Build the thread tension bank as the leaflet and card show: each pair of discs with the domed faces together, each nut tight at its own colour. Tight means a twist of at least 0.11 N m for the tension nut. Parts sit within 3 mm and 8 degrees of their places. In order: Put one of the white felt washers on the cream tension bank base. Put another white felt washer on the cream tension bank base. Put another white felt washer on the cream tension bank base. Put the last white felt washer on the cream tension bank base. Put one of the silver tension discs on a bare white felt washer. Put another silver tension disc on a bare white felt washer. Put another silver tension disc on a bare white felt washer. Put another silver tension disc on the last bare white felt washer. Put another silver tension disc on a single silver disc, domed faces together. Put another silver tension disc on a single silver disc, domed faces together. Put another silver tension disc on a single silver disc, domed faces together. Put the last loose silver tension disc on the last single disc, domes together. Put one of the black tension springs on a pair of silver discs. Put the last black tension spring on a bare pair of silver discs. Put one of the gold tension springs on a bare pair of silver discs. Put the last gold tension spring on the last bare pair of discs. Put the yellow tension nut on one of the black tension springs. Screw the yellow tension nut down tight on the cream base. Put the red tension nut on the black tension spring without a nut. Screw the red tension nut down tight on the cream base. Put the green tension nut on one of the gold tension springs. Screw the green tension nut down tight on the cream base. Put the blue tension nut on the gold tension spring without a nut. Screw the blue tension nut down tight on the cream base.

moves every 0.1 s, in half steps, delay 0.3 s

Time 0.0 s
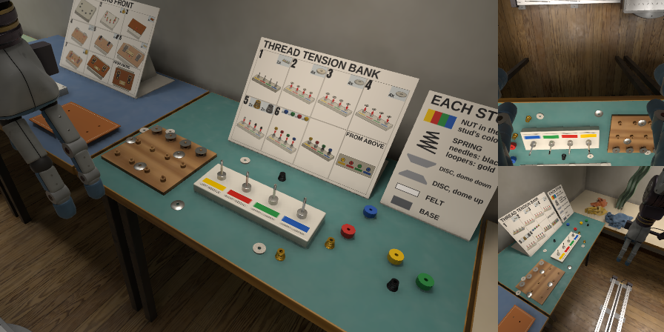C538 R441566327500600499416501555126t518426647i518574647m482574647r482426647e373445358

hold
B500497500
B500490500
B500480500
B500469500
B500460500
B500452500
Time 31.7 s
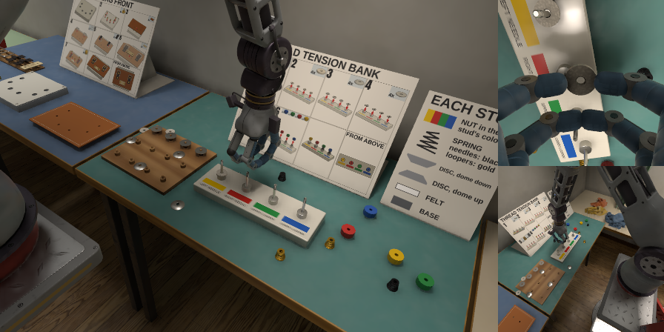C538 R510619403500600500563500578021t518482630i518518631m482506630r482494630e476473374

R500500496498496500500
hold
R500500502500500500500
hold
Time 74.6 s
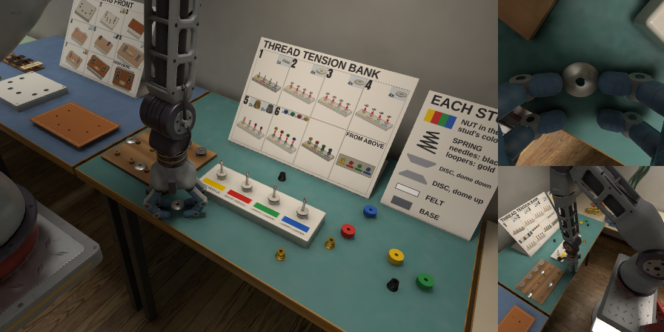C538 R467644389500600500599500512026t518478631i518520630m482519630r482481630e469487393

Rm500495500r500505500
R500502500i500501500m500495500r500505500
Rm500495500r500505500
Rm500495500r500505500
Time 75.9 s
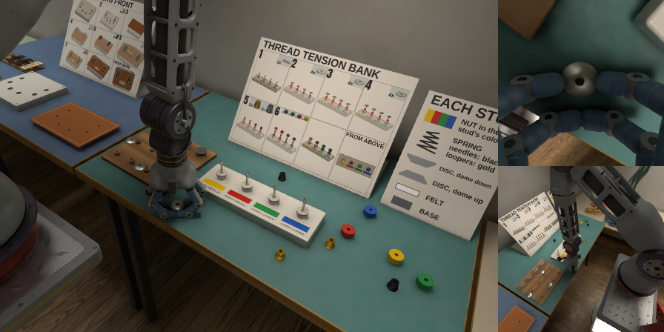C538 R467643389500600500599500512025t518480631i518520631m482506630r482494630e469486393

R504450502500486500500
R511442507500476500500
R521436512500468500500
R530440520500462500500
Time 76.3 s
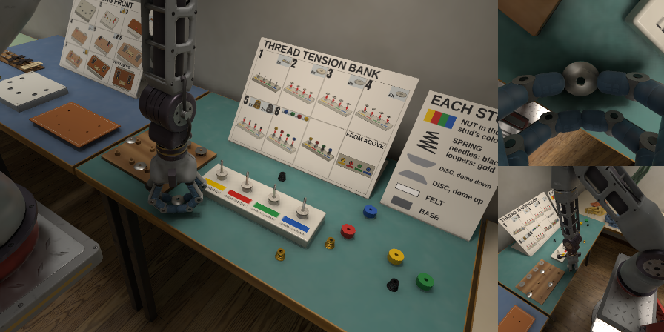C538 R468637389500600500599500515025t518480632i518521631m482506630r482494630e466478388

R539448527500460500500
R548462534500462500500
R558476539500462500500
R561490543500462500500
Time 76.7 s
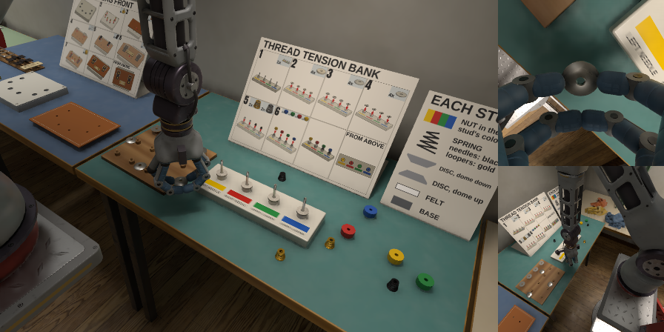C538 R473624392501600501593499538025t518480632i518521631m482506630r482494630e462467379

R559498543500462502500
R554500540500462500500
R546500536500460500500
R535500528500464500500
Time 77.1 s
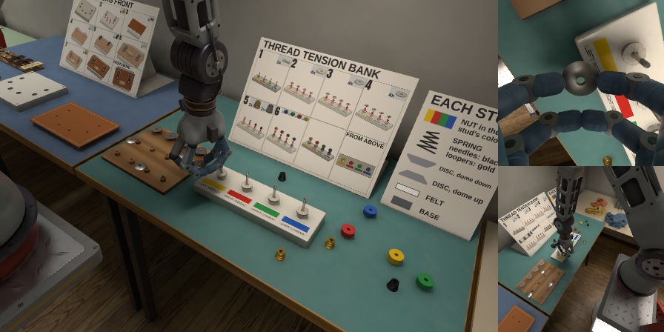C538 R484620401500600501578499562025t518480632i518521631m482506630r482494630e465468378

R526500519500472500500
R515500512500480498500
hold
hold
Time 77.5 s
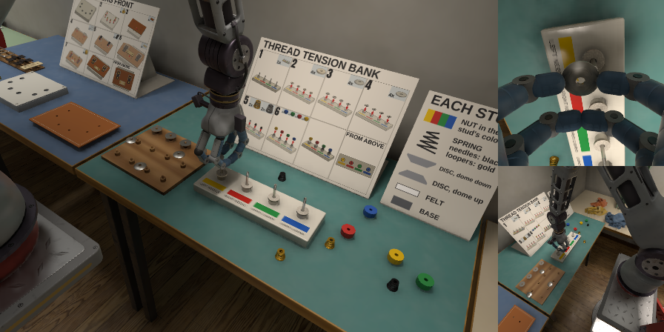C538 R494620408500600500557500582025t518480632i518521631m482506630r482494630e468471379

hold
R500506502
R502512504
R502516504
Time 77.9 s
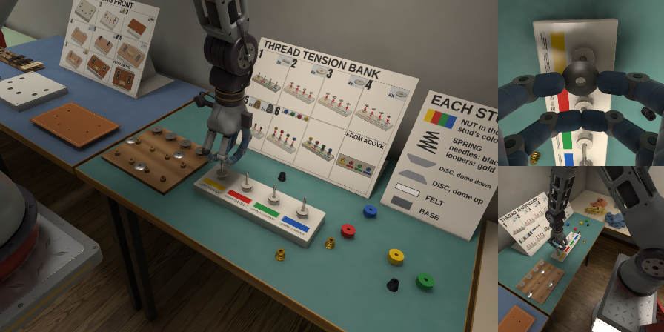C538 R495620409501600500554499584025t518480632i518521631m482506630r482494630e468471379

R500514502
R500514500
R500514500
R500516500
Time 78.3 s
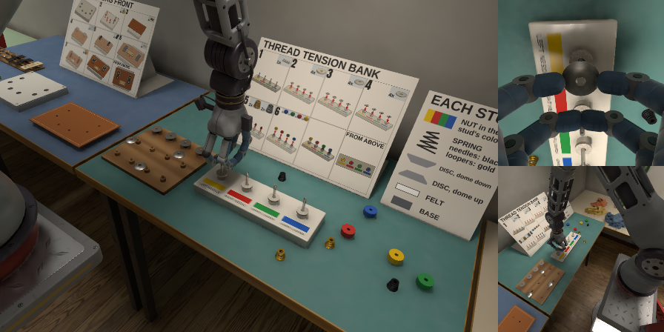C538 R495623409501600500554499584025t518480632i518521631m482506630r482494630e469473381

R500518500
R500524500
R500528500500500502500
R500526500
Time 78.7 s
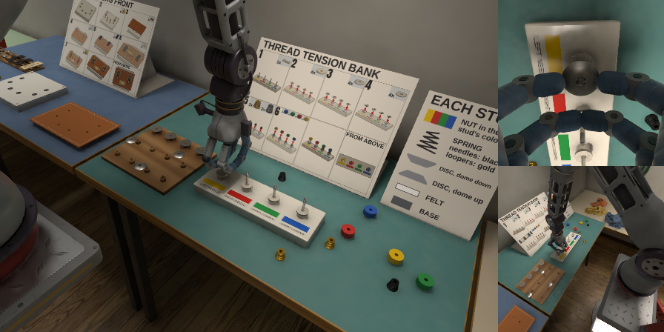C538 R495626409501600500554499584025t518480632i518521631m482506630r482494630e470476382

R500520500
R500514500
R500512500t500504498i500494497m500497498r500503498
Rt500501499i500498499m500499499r500501499
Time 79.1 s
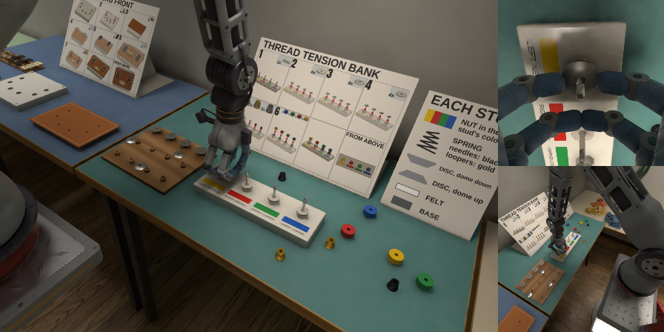C538 R495632409500600500554500584025t518480632i518521631m482506630r482494630e472480385

Rt500499500i500501500m500501500r500499500
hold
Rt500499500i500502500m500501500r500499500
Rt500498500i500504500m500506500r500494500
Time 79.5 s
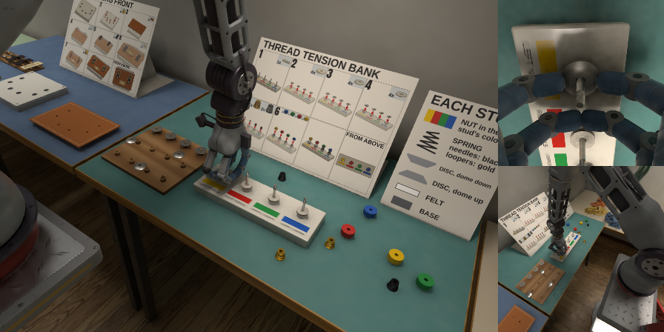C538 R495633409500600500554500584025t518480631i518521631m482507630r482493630e473481385

Rt500496499i500506499m500513500r500487500
Rt500493500i500508499m500516500r500484500
Rt500492501i500509501m500515501r500485501
Rt500495501i500506500
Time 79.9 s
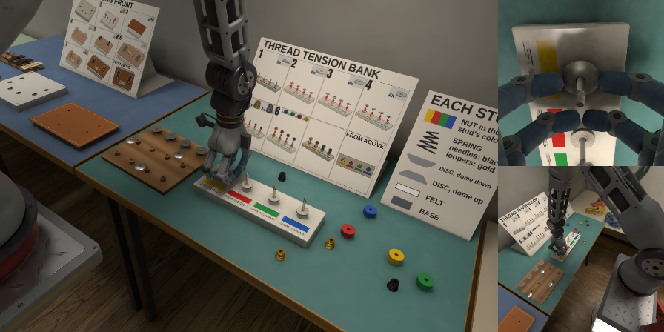C538 R495633409500600500554500584031t518477631i518524631m482512630r482487630e473481385

Rt500499500i500502500m500505500r500495500
Rt500502499i500499499
Ri500498500
Ri500497500
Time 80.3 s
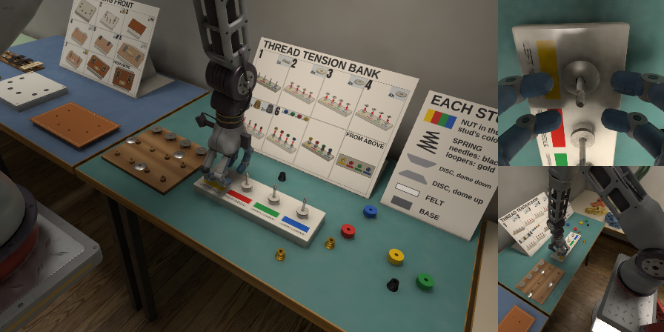C538 R495633409500600500554500584045t518471632i518532631m482527631r482473631e473481385

Ri500497500
Ri500497500
hold
R500498500
R500486500
R500470500
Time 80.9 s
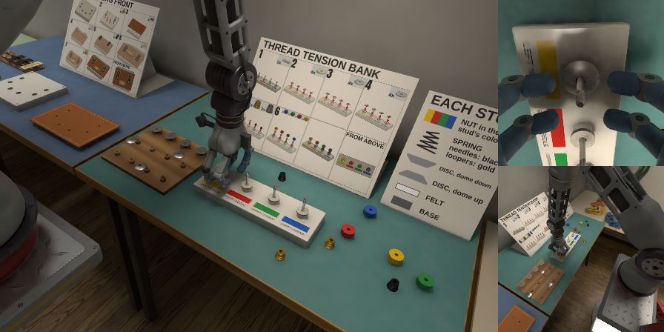C538 R495633409500600500554500584039t518472631i518528631m482527630r482473630e473481385

R498452502
R489442507
R463446524
R439460541500498500500
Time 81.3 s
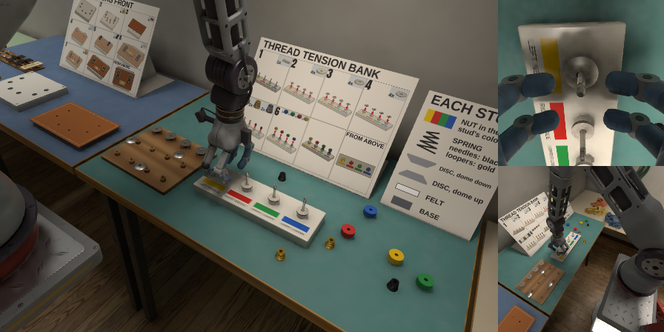C538 R495627409500600500554500584039t518472631i518527631m482527630r482473630e471477383

R422476549
R418486551500498500500
R417492555500498500500
R417496555500498500500
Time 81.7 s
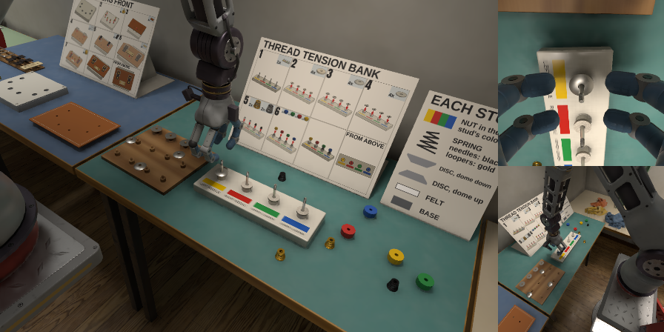C538 R481618418500600500553500585039t518472631i518527631m482527630r482473630e460470384

R417500555500496500500
R415500553
R417500553500498502500
R417500553502498502500
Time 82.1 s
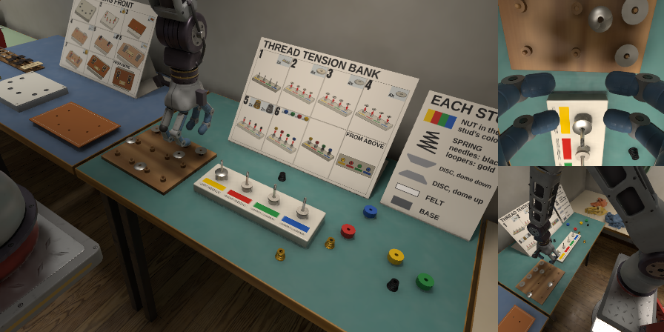C538 R465617428501600500552499586039t518472631i518527631m482527630r482473630e447469390

R417502555502496500500
R415504553
R417510553500498502500
R420516551500498502500
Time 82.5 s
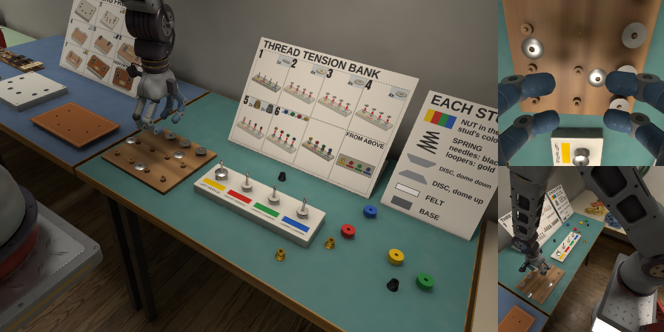C538 R445617440501600501550499587039t518472631i518527631m482527630r482473630e435471396

R424528550
R430540544500496500500
R450548532
R469548521
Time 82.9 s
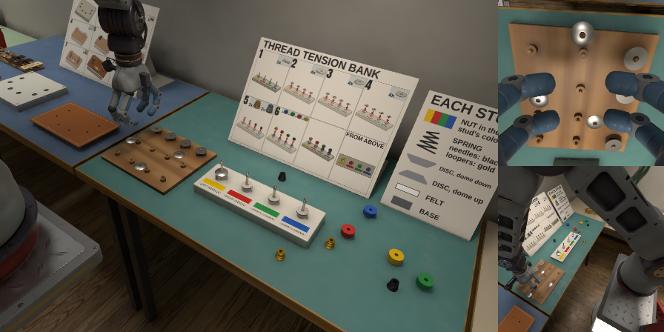C538 R430621450500600500549500587039t518472631i518527631m482527630r482473630e424476403

R487542511502498500500
R494530503
R498516500
hold
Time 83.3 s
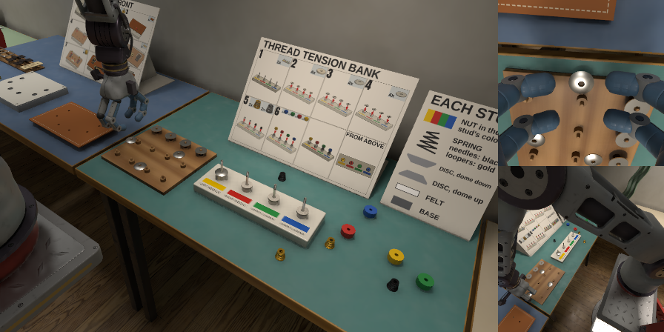C538 R423630455501600500547500588039t518472631i518527631m482527630r482473630e419485409

hold
hold
R498508502
R496518504
R498528502
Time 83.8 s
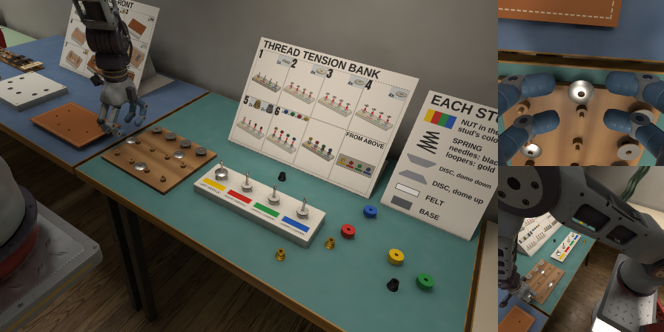C538 R422632455500600500547499589039t518472631i518527631m482527630r482473630e419486410

R500534500
R500534500
R500526500
R500512500
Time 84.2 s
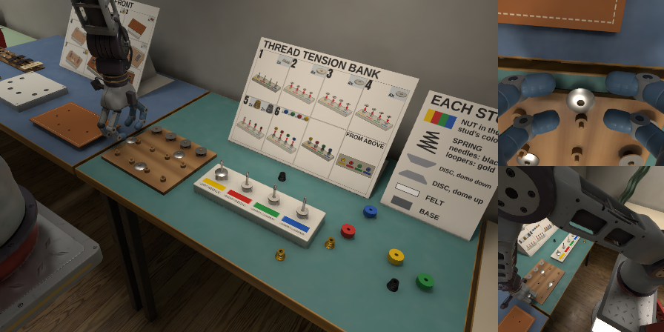C538 R422639455500600500547500589039t518472631i518527631m482527630r482473630e419490413

hold
hold
R500500500t500501500i500498500m500498500r500502500
Rt500505500i500495500m500495500r500505500
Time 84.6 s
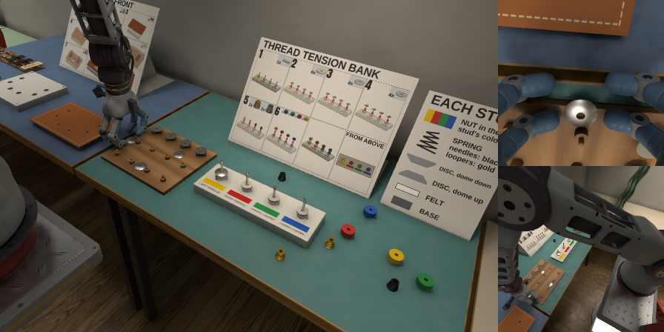C538 R422641455500600500547499589039t518473631i518527631m482527630r482473630e419493414

Ri500495500
Ri500495499m500495500r500505500
Rt500502499i500495499m500495500r500505500
Rt500502500i500495500m500495500r500505500
Rt500503500i500495500m500495500r500505500
Rt500503500i500496500m500500499r500500499
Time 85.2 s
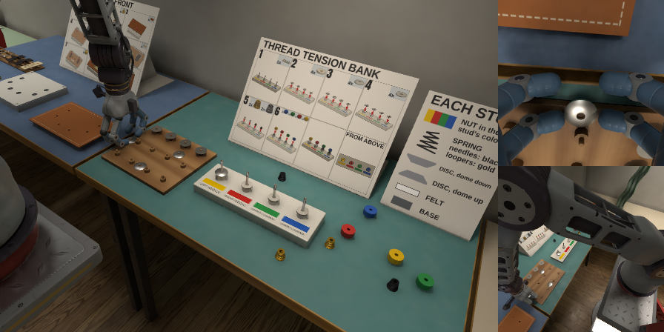C538 R422641455500600500547499589026t518478631i518520630m482521630r482479631e419493414

Rt500504499i500495500m500500499r500500499
R500502500t500504499i500495500
Rt500504500i500495500
Ri500495500
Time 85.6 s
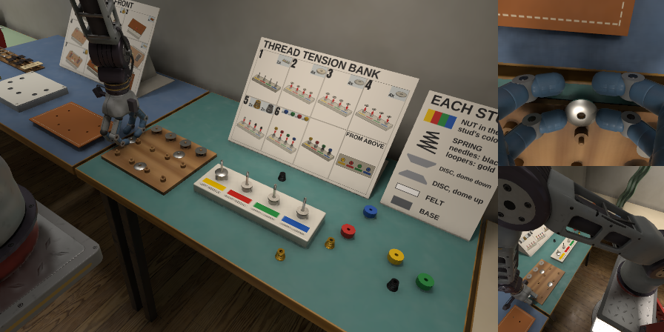C538 R422641455500600500547499589018t518481630i518516630m482521631r482479631e419493414

Rt500503500i500495500
Rt500503500i500495500
Rt500503500i500495500
Rt500503500i500496500
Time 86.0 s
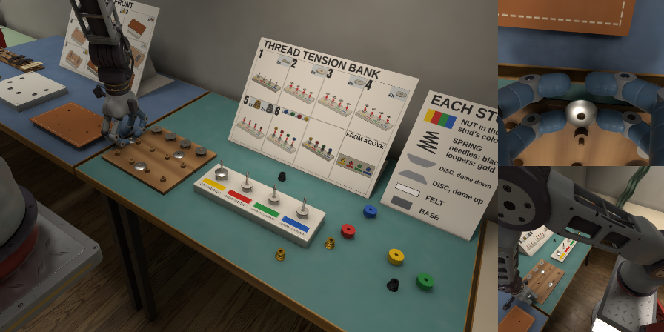C538 R422641455500600500547499589008t518485630i518510630m482521630r482479630e419493414

Rt500503500
Rt500503500
Rt500503500
Rt500503500
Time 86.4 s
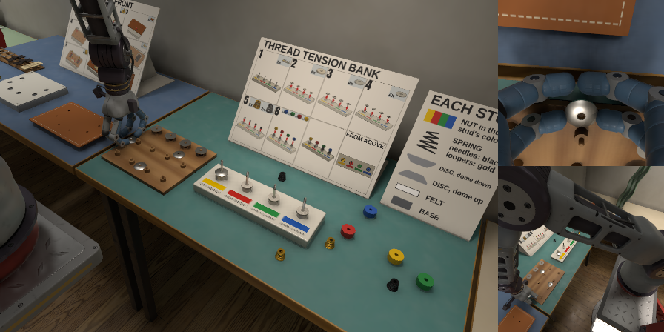C538 R422641455500600500547499589000t518490630i518505631m482521630r482479630e419493414

Rt500503500
Rt500503500
Rt500504499
Rt500499499
Rt500501498i500495497m500496499r500504499
Rt500502497i500493496m500495498r500505498
hold
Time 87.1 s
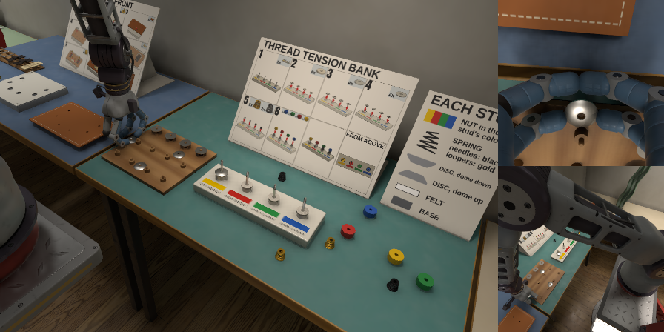C538 R422641455500600500547499589000t518492630i518505631m482521630r482479630e419493414

Ri500495497
Rm500495498
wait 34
R500492500
R500484500
R502468498
R504456496
R515440490
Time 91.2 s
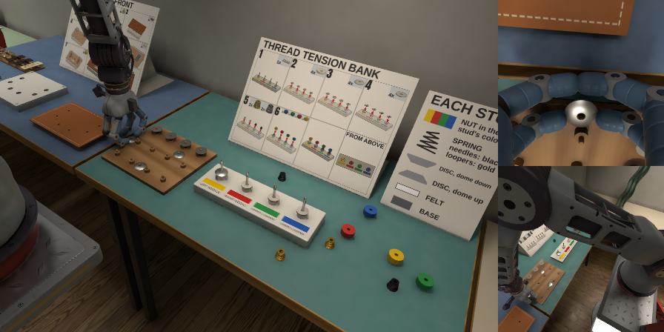C538 R422639455500600500547499589000t518492630i518504630m482520630r482479630e419492414

R530434481
R550436470500502502500
R565450459
R576466450498502500500
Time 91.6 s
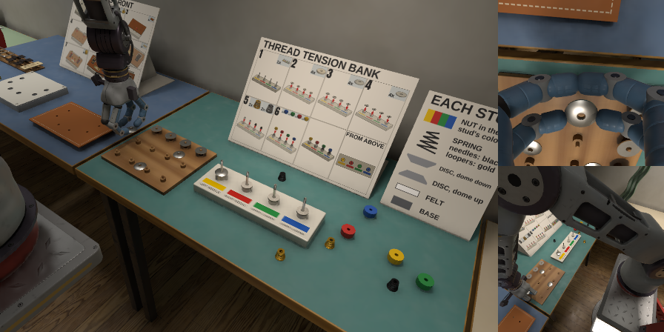C538 R426626452500600501547499588000t518492630i518504630m482520630r482479630e421482408

R578478449498502500500
R581488447
R583494447500502500500
R583500447500504498500
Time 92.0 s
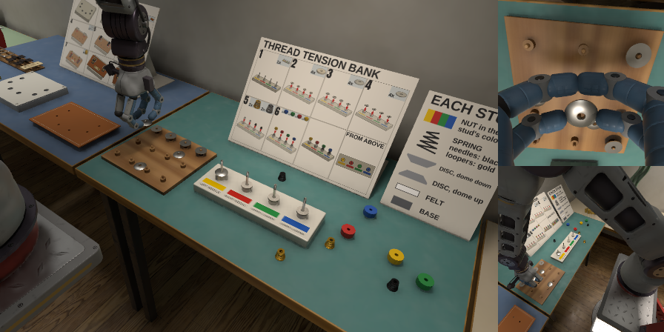C538 R443620442499600500548500588000t518492630i518504630m482520630r482479630e431474400

R583500447
R583500447
R583500447500502500500
R583500447
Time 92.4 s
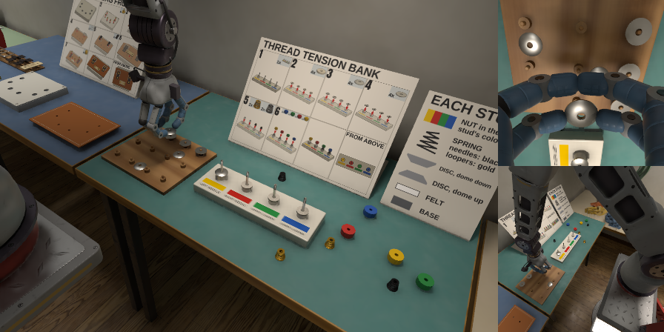C538 R460619431500600501550499587000t518492630i518504630m482520630r482479630e443471394

R583500447498504500500
R583500447
R580500449
R580500449500502498500
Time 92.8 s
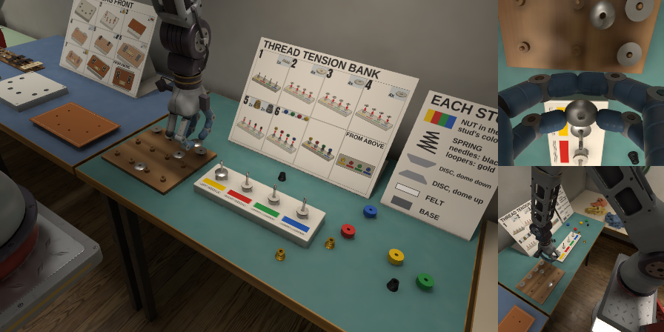C538 R476619421500600501551500586000t518492630i518504630m482520630r482479630e455471388

R578500451
R568500456500502500500
R554500466500502500500
R539500476
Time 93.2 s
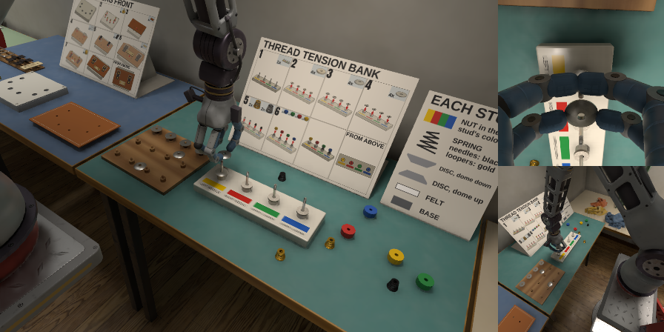C538 R493619411500600501552499585000t518492630i518504630m482520630r482479630e466471380

R526500483498502500500
R513500491
hold
hold
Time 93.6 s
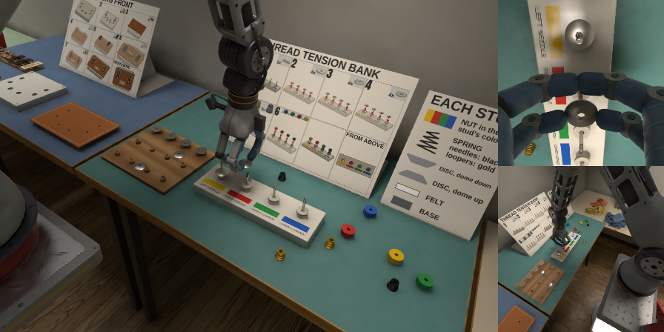C538 R502619405500600500553500585000t518492630i518504630m482520630r482479630e472472376

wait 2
R498508500
R498516500
R498518500
R500514500
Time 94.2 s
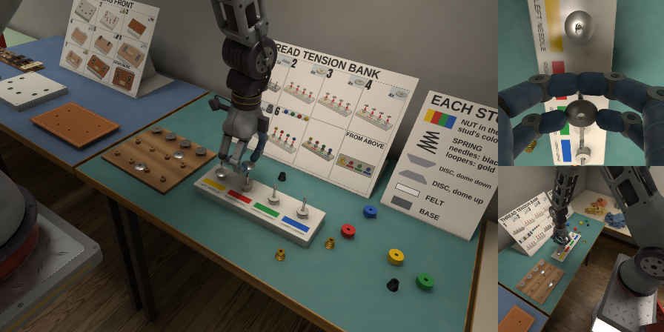C538 R503619405500600500554500584000t518492630i518504630m482520630r482479630e472472376

R500514500
R500514500
R500514500
R500518500
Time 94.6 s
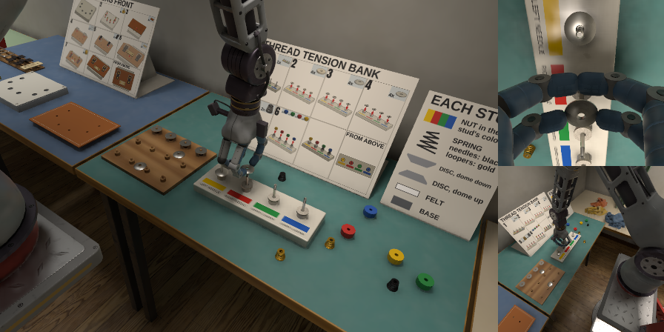C538 R502623404500600500554500584000t518492630i518504630m482520630r482479630e474475378

R500526500r500505498
R500528500
R500524500
R500520500
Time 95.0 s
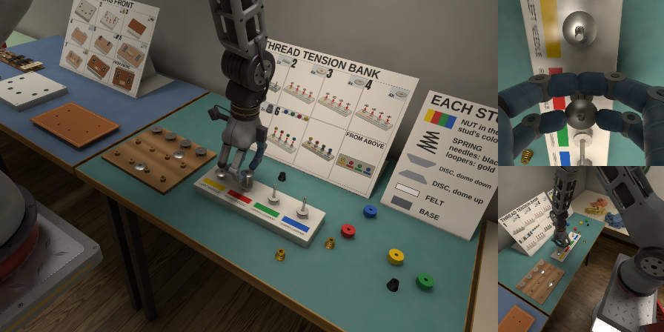C538 R502626404500600500554500584000t518492630i518504630m482520630r482479630e476478379

R500516500
R500512500t500502499
R500508500t500497500i500502499m500498499r500502499
Rt500488502i500514501m500503500r500497500
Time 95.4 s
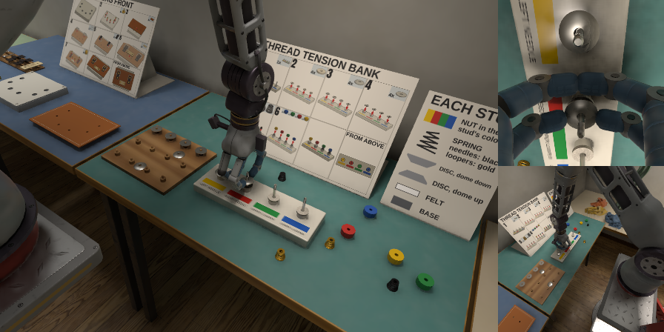C538 R502632404500600500554500584000t518492630i518504630m482520630r482479630e477481381

Rt500482501i500522501m500507500r500494500
Ri500520501r500493501
Rt500491499r500495500
Rr500498500
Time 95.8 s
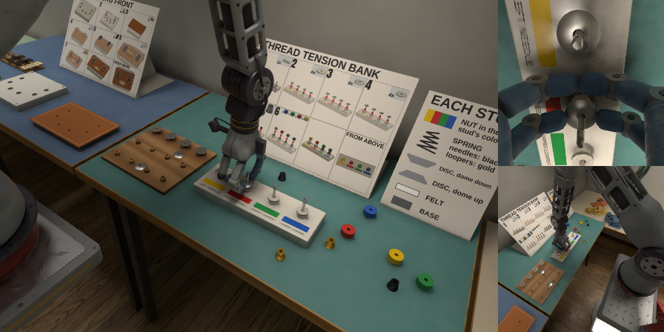C538 R502633404500600500554500584010t518485631i518511630m482521630r482478630e478482381

Rt500499500
hold
hold
hold
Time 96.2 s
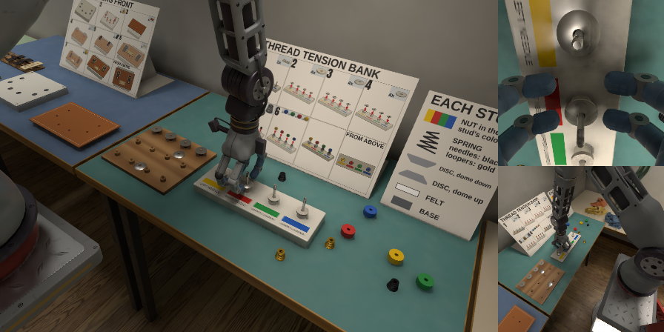C538 R502633404500600500554500584039t518472631i518527631m482527630r482473631e478482381

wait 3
R498484500
R498466500
R494448501
R483440506
R452446517500494504500
